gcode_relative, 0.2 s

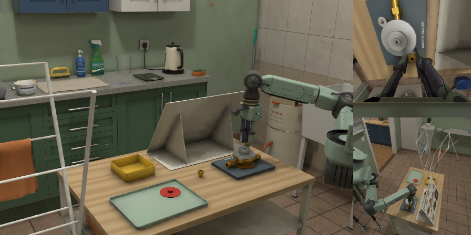R 629 -243 104, 0 0 -100, 86 -51 0, 21. Base. Camera 95 1178 681, 50 -81 -31, -85 -53 3

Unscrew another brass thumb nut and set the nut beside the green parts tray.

G91 G1 X0.3 Y0.3 Z0.0 A0.1 B-0.1 C25.7 S16.4
